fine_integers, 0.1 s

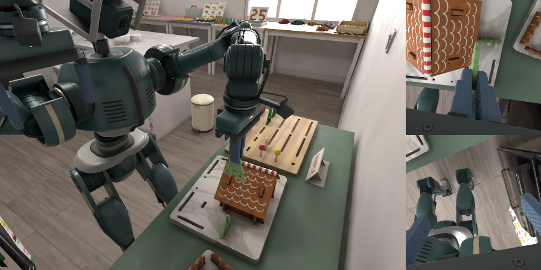R 269 -239 393, 0 0 -100, 0 -100 0, 110. L 495 7 244, 0 1 -100, 8 -100 -1, 6. Base. Camera 700 -355 573, -54 64 -55, 77 64 -1
26927,-23932,39310,31415,-7,22,11000,49481,722,24410,-31342,-1180,-11,588,0,0,0

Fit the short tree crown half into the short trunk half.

26963,-23935,39272,31426,-13,7,11000,50426,-2453,20242,-31326,-2511,-113,0,2,2,1
